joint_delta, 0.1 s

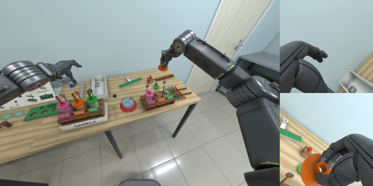R joints 90 32 -70 76 62 -72 33, 679 -146 328, 12 2 -99, 98 18 13, 17, tips 13 24 104, 21 54 105, 5 53 105, -9 36 47, -18 35 43. L joints 76 81 -61 125 44 -56 55, 544 322 347, 52 0 -85, -85 0 -52, 81, tips 13 8 104, 20 -87 105, 5 -87 106, -9 -34 55, -18 -33 50. Torso joints 774. Base. Head 0 43. Camera 134 4 600, 73 0 -68, 0 -100 0

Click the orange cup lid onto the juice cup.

R499499500494501502496485t501510497i499494499m500496499r500499500l500500500 L500495499497499498499500t500500500i500501500m500500500r500500499l500500500 B484511500
